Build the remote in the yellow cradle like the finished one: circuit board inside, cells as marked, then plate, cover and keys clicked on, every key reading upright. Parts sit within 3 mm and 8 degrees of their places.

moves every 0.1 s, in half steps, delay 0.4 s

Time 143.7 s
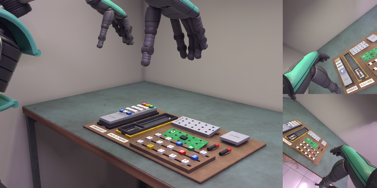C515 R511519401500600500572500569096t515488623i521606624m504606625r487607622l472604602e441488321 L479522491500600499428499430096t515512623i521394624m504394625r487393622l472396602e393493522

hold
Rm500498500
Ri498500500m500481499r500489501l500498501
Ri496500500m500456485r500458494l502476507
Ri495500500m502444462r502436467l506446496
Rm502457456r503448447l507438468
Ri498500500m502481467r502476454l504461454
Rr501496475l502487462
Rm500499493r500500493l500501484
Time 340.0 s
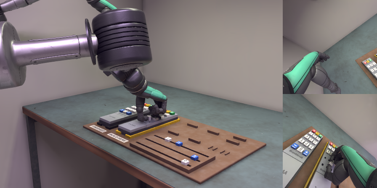C515 R506584489504600505574494566008t518530606i518562608m506543573r490540565l479539559e491511389 L471521547500600499428500430096t515512623i521394624m504394625r487393622l472396602e374500519

R499560496
R498562494
R496564495i499505504
hold
hold
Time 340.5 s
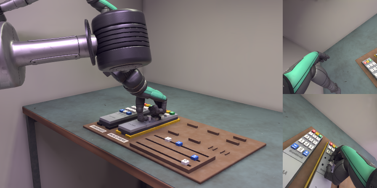C515 R506584489505600506575493566008t518530606i518562608m506543573r490540565l479539559e491511389 L471521547500600499428500430096t515512623i521394624m504394625r487393622l472396602e374500519

R499548496
R499532498
R501516502
R502500503
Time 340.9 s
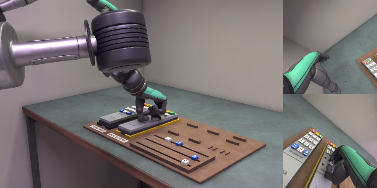C515 R506584489505600506575492566008t518530606i518563607m506543573r490540565l479539559e491512389 L471521547500600499428500430096t515512623i521394624m504394625r487393622l472396602e374500519

R501490502e496484508
R501478502
R501460502
R500452500i501498497
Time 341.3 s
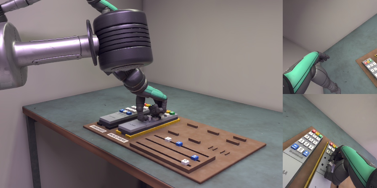C515 R506583489502600503574496567008t518530606i517563610m506544573r490540565l479539559e491511389 L472522548500600499429499430096t515512623i521394624m504394625r487393622l472396602e374501519

R499466498i501497496m500500501
hold
R500500500
hold
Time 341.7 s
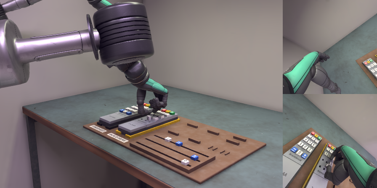C515 R506576489501600500574499567010t518530606i517566611m506544573r490540565l479539559e490507389 L472522548500600499429499430096t515512623i521394624m504394625r487393622l472396602e374500519

hold
hold
hold
R500504500
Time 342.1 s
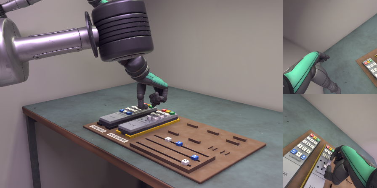C515 R506574489500600500574500567009t518530606i518564608m506543574r490540565l479539559e490506389 L472522548500600499428499430096t515512623i521394624m504394625r487393622l472396602e374500519

hold
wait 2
R497498500495488497500t500498500i500502500
R494498499491474492500
R493500501489460486500
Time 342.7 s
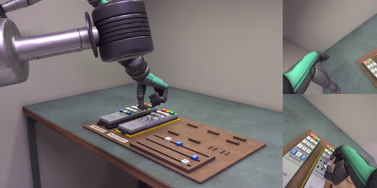C515 R506575489500600500574500567009t518530606i518564608m506543574r490540565l479539559e490507389 L472522548500600499428499430096t515512623i521394624m504394625r487393622l472396602e374500519

R490502500488450482500e499490496
R492502499487444477500
R492504499489444476500
R493506498490444475500
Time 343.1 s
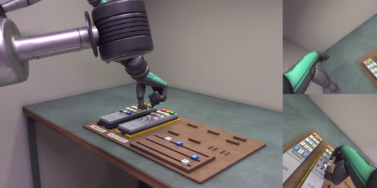C515 R505574489506600495563500578011t518529606i518566608m506544574r490540565l479539559e490506389 L472522548500600499428499430096t515512623i521394624m504394625r487393622l472396602e374500519

R493508498495444474500
R495506497497444474500e502496480
R496508495499444473500
R496506495502444473500
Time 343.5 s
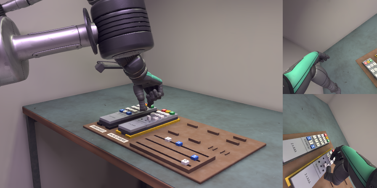C515 R504575489526596493527500596011t518528606i518566608m506544574r490540565l479539559e490505387 L472522548500600499428499430096t515512623i521394624m504394625r487393622l472396602e374500519

R496508495505444473500
R498508494509444475500e502500468
R498508494510446477500
R499506493509454480500e501502476
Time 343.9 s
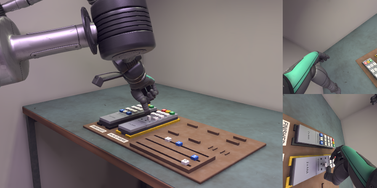C515 R504576489544589506487500599011t518528606i518566608m506544574r490540565l479539559e491505382 L472522548500600499428499430096t515512623i521394624m504394625r487393622l472396602e374500519

R499506496509466485500e502510480
R500504497505480493500
hold
hold
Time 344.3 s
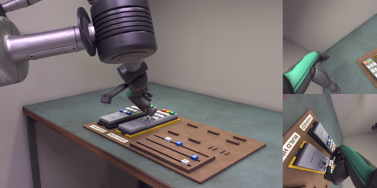C515 R504577489552580529451500587011t518528606i518566608m506544574r490540565l479539559e491505377 L472522548500600499428499430096t515512623i521394624m504394625r487393622l472396602e374500519

hold
R500502500499502498500
R500506500499506498500
R498508501500512500500
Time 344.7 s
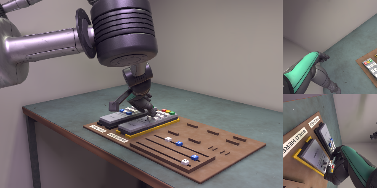C515 R504578489552578536444500583011t518528606i518566608m506544574r490540565l479539559e491506376 L472522548500600499428499430096t515512623i521394624m504394625r487393622l472396602e374501519

R500510500500514500500
R500510500500510500500
R500510500
R500510500
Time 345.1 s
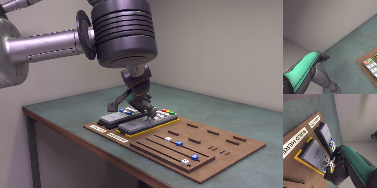C515 R504579489554578533447500585011t518528606i518566608m506544574r490540565l479539559e492508376 L472522548500600499428499430096t515512623i521394624m504394625r487393622l472396602e375501519

R499508498
R500504500
hold
hold
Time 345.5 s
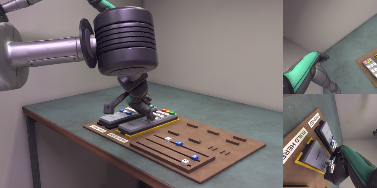C515 R504581488555578530451500587011t518528606i518566608m506544574r490540565l479539559e492511376 L472522548500600499428499430096t515512623i521394624m504394625r487393622l472396602e375501519

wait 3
R499498498
hold
hold
R500498500
hold
Rt500502500i500498500
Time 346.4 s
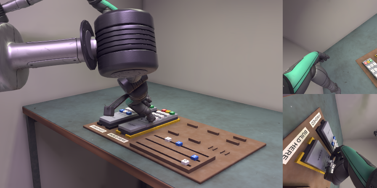C515 R504582488555578531451500587011t518528606i518566608m506544574r490540565l479539559e492511376 L472522548500600499428499430096t515512623i521394624m504394625r487393622l472396602e375501519

Rt500505500i500495500
Ri500495500
Ri500495500
Ri501495500
Rt500501500i501495500
Rt500502500i501495500
Rt500499499i500499499
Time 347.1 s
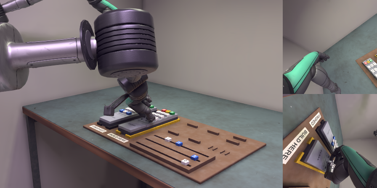C515 R504582488555578531451500587005t518532606i518562608m506544574r490540565l479539559e492511376 L472522548500600499428499430096t515512623i521394624m504394625r487393622l472396602e375501519

Rt500502498i500497498m500500498r500500499l500501499
Ri500497497m500500497r500500497l501500497
R500498500t500504498i500496498m500500497
R500488500m500500497r500500497l501500497
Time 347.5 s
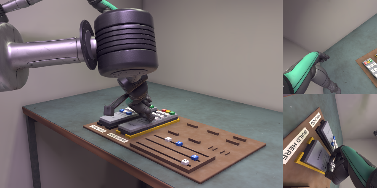C515 R504581488555578531451500587002t518533607i519558609m506543574r490540565l479539559e492511376 L472522548500600499428499430096t515512623i521394624m504394625r487393622l472396602e375501519

R499478498501502502500i501495498m500500497r499500497l500500498
R499472496498508507500m500500497l500500498
R500474490491516515500m500500497r500500497l500501498
R502478480487526526500
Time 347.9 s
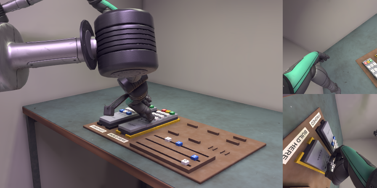C515 R504581488555578531451500587003t518533606i518558608m506544571r491540563l479539557e492510376 L472522548500600499428499430096t515512623i521394624m504394625r487393622l472396602e375501519

R504484469486536534500m500500497r500501498
R506490465487540538500l500501499
R504494466488542540500
R504496466492542542500e499494488
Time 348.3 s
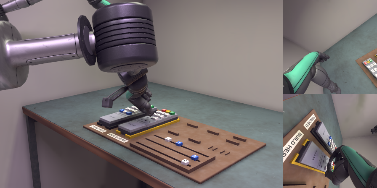C515 R504576487551582524458500591002t518533606i518558609m506544568r490540560l479540554e491507375 L472522548500600499428499430096t515512623i521394624m504394625r487393622l472396602e375501519

R505496468495542542500m500501499r500501499
R507498467499540541500
R507500467502540542500
R506500465505542542500
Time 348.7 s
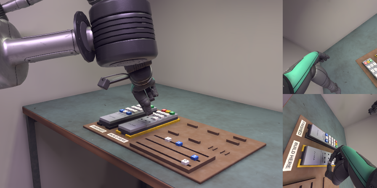C515 R504575479530595504486500599002t518533606i518558609m506544565r490541558l479541553e491506372 L472522548500600499428499430096t515512623i521394624m504394625r487393622l472396602e374501519

R506498465508542542500
R504500463509540541500
R506502462513540538500
R505504461517540538500
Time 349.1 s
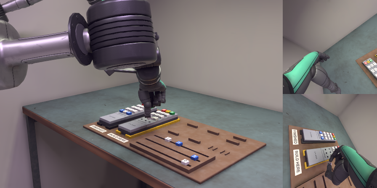C515 R504575472501600501516499599003t518533606i518558609m506545564r490542558l479541553e491508365 L472522548500600499428499430096t515512623i521394624m504394625r487393622l472396602e374501519

R503508459520542538500e483520440
R502518460523542535500e479520438
R503528465523540533500e478520443
R501532476521532527500
